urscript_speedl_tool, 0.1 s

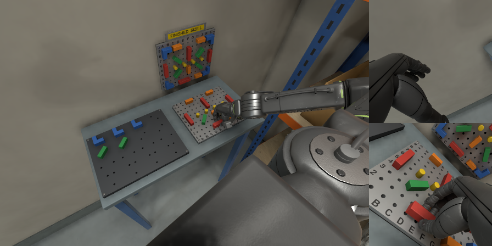R 139 555 423, 0 100 0, -51 0 86, 10, tips 13 28 104, 20 51 105, 5 51 105, -8 34 48, -18 34 44. L -426 271 108, 0 100 0, 62 0 -78, 81, tips 13 10 103, 18 -89 104, 3 -90 105, -11 -90 102, -24 -88 86. Base. Head -38 53. Camera 1480, 0 80 60, 100 0 0

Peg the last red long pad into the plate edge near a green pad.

speedl(in_tool([0.001, 0.003, 0.008, 0.00, 0.00, 0.00]), a=5) # right
rq_move(255) # right
set_thumb([0.000, 0.000, 0.000]) # right
set_index([0.000, 0.000, 0.000]) # right
set_middle([0.000, 0.000, 0.000]) # right
set_ring([0.000, 0.000, 0.000]) # right
set_little([0.000, 0.000, 0.000]) # right
speedl(in_tool([0.000, 0.000, 0.000, 0.00, 0.00, 0.00]), a=5) # left
rq_move(0) # left
set_thumb([0.000, 0.000, 0.000]) # left
set_index([0.000, 0.000, 0.000]) # left
set_middle([0.000, 0.000, 0.000]) # left
set_ring([0.000, 0.000, 0.000]) # left
set_little([0.000, 0.000, 0.000]) # left
set_base([0.000, 0.000, 0.00])
set_head([0.00, 0.00])
